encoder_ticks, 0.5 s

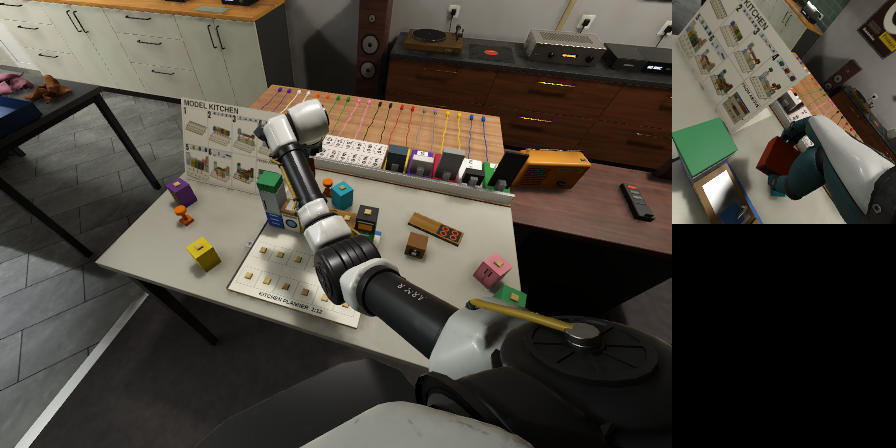R joints 47 -6 67 -15 -78 16, 665 -213 196, 0 0 -100, 97 -25 0, 45, tips 16 17 124, 24 77 125, 7 77 125, -10 43 56, -22 42 51. Torso joints 443. Base. Head -24 50. Camera 63 -39 695, 58 -26 -77, -41 -91 0
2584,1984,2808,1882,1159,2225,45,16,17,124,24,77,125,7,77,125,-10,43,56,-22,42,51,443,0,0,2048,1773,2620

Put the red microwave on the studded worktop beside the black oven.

2585,1987,2805,1885,1160,2225,30,19,50,114,23,61,122,6,58,120,-11,42,56,-21,42,51,443,-7,110,1891,1773,2620
